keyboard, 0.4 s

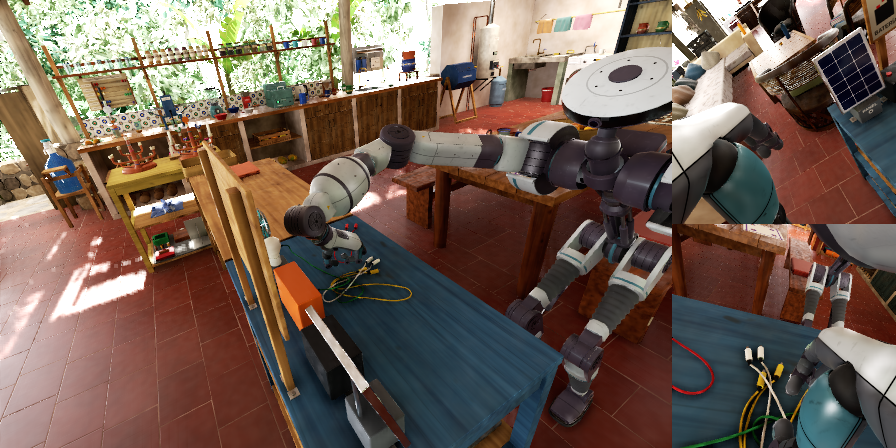R -41 593 803, -12 97 21, 97 6 24, 18, tips 24 32 134, 25 85 135, 9 54 93. L 418 295 274, 0 100 0, 88 0 48, 119, tips 21 14 152, 30 -130 154, 6 -130 154. Base. Camera 676, -5 48 87, 99 11 0

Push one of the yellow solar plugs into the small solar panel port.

R> d16 f6 w17 k2 e32 x1
